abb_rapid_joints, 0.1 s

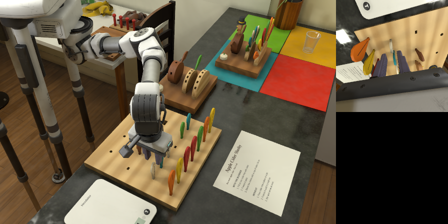R joints 22 112 95 65 71 102 26, 601 -484 122, 5 13 -99, -92 39 1, 26. Torso joints 688. Base. Camera 691 -1056 844, -6 73 -68, 99 10 2
MoveAbsJ [21.9,112.1,95.4,65.0,71.0,101.9,26.4], vmax, fine, tool0;
g_MoveTo 26.0;
Set_torso [688.1];
Set_base [0.0,0.0,0.0];

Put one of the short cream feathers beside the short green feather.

MoveAbsJ [21.7,111.7,95.5,65.6,71.2,101.3,26.2], vmax, fine, tool0;
Set_base [-0.2,-0.1,0.0];
